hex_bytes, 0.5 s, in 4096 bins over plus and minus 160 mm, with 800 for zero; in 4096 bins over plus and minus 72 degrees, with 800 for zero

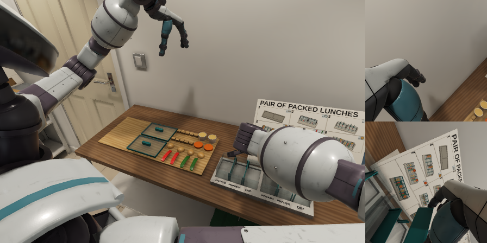R 350 567 529, 61 76 -23, 45 -9 89, 68, tips 21 -2 154, 22 118 155, 9 55 81. L -50 228 889, 0 100 0, -66 0 -75, 119, tips 22 14 152, 30 -130 154, 6 -130 154. Base. Camera 716, -3 57 82, 100 6 0

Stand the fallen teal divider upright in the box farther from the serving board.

762768A0C7F37FF8068D8800800800800800800800800800800800800800800800000800800800800800800800800800800800800
